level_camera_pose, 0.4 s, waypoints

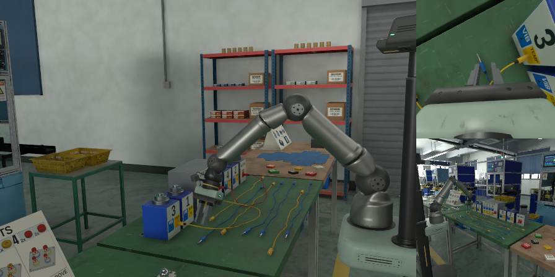R -41 511 1333, -30 91 -30, -71 0 70, 24. Base. Camera 587, 0 15 99, 100 3 0
R490628583470591470429500570024 B500500500

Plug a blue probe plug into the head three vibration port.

R492636582481591462410500544024
